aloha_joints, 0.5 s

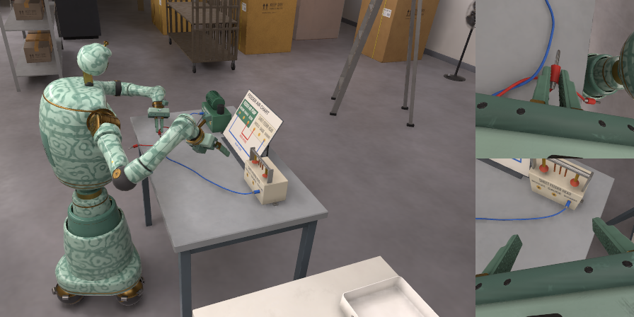R joints -18 73 67 102 -126 109 -66, 412 -577 294, 68 9 -73, 39 -88 25, 110. L joints 73 41 -70 108 -102 86 -63, 417 61 91, -23 -60 -77, -97 18 16, 14. Torso joints 303. Base. Camera -231 -1730 1072, 47 72 -52, 85 -52 5
[1.270, 0.712, -1.221, 1.878, -1.783, 1.495, -1.092, 0.13, -0.307, 1.279, 1.178, 1.776, -2.194, 1.894, -1.151, 1.00, 0.303, 0.000, 0.000, 0.000]

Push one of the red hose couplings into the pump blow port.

[1.198, 0.767, -1.118, 1.821, -1.815, 1.359, -0.807, 0.00, -0.307, 1.279, 1.178, 1.776, -2.194, 1.894, -1.151, 1.00, 0.303, 0.000, 0.000, 0.000]
